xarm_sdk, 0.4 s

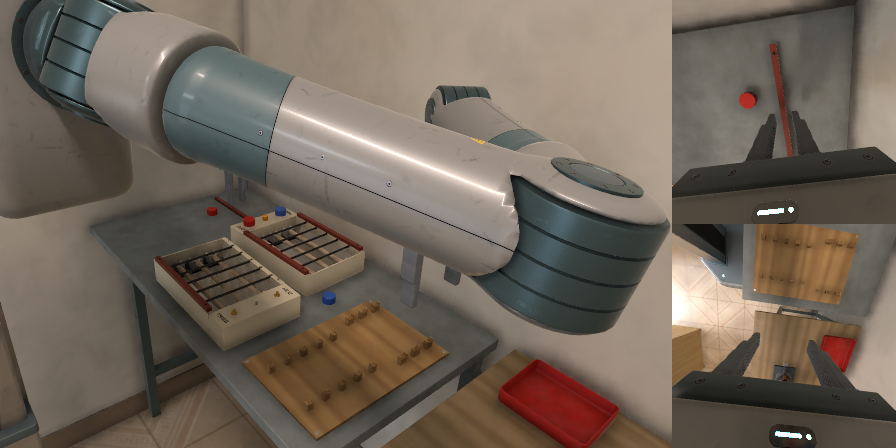R 444 -380 301, 0 0 -100, 100 0 0, 88. L 655 549 41, 0 0 -100, 100 2 0, 30. Base. Camera -103 -767 725, 60 66 -45, 76 -65 5
right.set_servo_cartesian([443.8, -380.4, 300.7, 180.0, 0.1, 89.9])
right.set_gripper_position(585)
left.set_servo_cartesian([655.0, 548.8, 40.8, 179.9, 0.0, 90.9])
left.set_gripper_position(197)
base.move(0.0, 0.0, 0.0)

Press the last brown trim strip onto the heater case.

right.set_servo_cartesian([443.9, -380.3, 300.7, 180.0, 0.0, 89.9])
left.set_servo_cartesian([654.8, 548.4, 15.1, 179.8, 0.0, 90.9])
base.move(0.0, 0.1, 0.0)
